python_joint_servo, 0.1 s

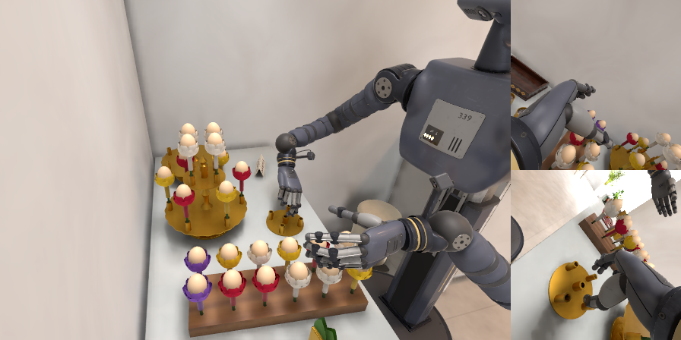R joints -7 49 -7 113 84 -60 -74, 408 -240 68, 28 12 -95, 13 98 16, 54, tips 15 12 124, 24 81 126, 6 81 125, -10 40 67, -22 39 60. L joints 8 17 -16 129 10 -44 91, 547 88 326, 54 -83 -16, -84 -53 -10, 96, tips 15 12 123, 21 -106 124, 4 -106 125, -13 -107 122, -28 -104 102. Torso joints 718. Base. Camera 840 390 691, -37 -76 -53, -91 42 3
right.servo_j([-0.127, 0.847, -0.128, 1.974, 1.458, -1.053, -1.290])
right.gripper.move(0.054)
right.move_thumb(0.015, 0.012, 0.124)
right.move_index(0.024, 0.081, 0.126)
right.move_middle(0.006, 0.081, 0.125)
right.move_ring(-0.010, 0.040, 0.067)
right.move_little(-0.022, 0.039, 0.060)
left.servo_j([0.138, 0.289, -0.276, 2.252, 0.166, -0.776, 1.584])
left.gripper.move(0.096)
left.move_thumb(0.015, 0.012, 0.123)
left.move_index(0.021, -0.106, 0.124)
left.move_middle(0.004, -0.106, 0.125)
left.move_ring(-0.013, -0.107, 0.122)
left.move_little(-0.028, -0.104, 0.102)
torso.move(0.718)
base.move(0.000, 0.000, 0.000)

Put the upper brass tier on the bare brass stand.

right.servo_j([-0.127, 0.843, -0.132, 1.969, 1.454, -1.049, -1.296])
right.gripper.move(0.043)
right.move_thumb(0.015, 0.023, 0.123)
right.move_index(0.024, 0.074, 0.125)
right.move_middle(0.006, 0.077, 0.124)
right.move_ring(-0.010, 0.040, 0.064)
right.move_little(-0.021, 0.039, 0.058)
